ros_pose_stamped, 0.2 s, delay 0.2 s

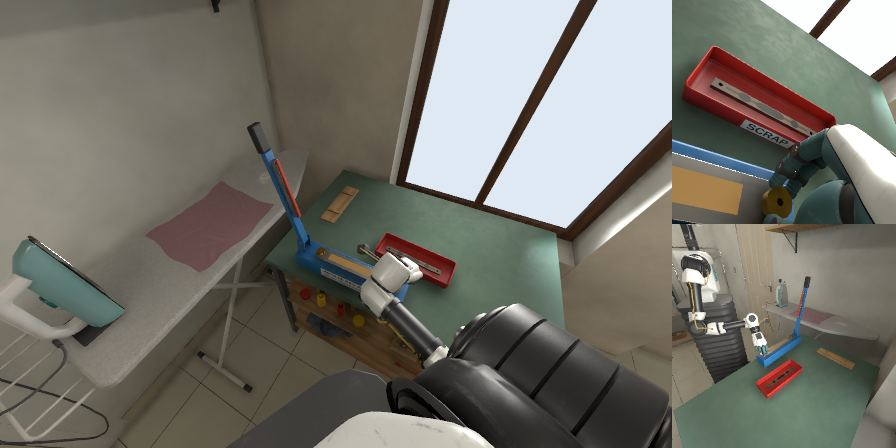R 303 -429 97, 1 0 -100, 22 -98 0, 19, tips 14 30 124, 24 64 125, 6 64 125, -10 43 56, -22 42 51. Base. Head -33 46. Camera 58 -47 793, 58 -37 -72, -54 -84 0
pose: {position: {x: 0.3026, y: -0.4294, z: 0.0965}, orientation: {x: 0.994, y: 0.109, z: 0.006, w: 0.001}}
gripper: {position: 0.0194}
thumb: {thumb_x: 0.0136, thumb_y: 0.0296, thumb_z: 0.1241}
index: {index_x: 0.0235, index_y: 0.0641, index_z: 0.1252}
middle: {middle_x: 0.0055, middle_y: 0.0638, middle_z: 0.1254}
ring: {ring_x: -0.0103, ring_y: 0.0431, ring_z: 0.0558}
little: {little_x: -0.0221, little_y: 0.0420, little_z: 0.0506}
base: {forward: 0.0000, left: 0.0000, turn_left: 0.000}
head: {pan: -0.569, tilt: 0.808}

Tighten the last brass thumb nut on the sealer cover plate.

pose: {position: {x: 0.3025, y: -0.4304, z: 0.0971}, orientation: {x: 1.000, y: -0.013, z: -0.001, w: 0.001}}
gripper: {position: 0.0043}
thumb: {thumb_x: 0.0160, thumb_y: 0.0447, thumb_z: 0.1199}
index: {index_x: 0.0224, index_y: 0.0567, index_z: 0.1232}
middle: {middle_x: 0.0059, middle_y: 0.0560, middle_z: 0.1220}
ring: {ring_x: -0.0105, ring_y: 0.0434, ring_z: 0.0558}
little: {little_x: -0.0215, little_y: 0.0416, little_z: 0.0508}
base: {forward: -0.0001, left: 0.0000, turn_left: 0.000}
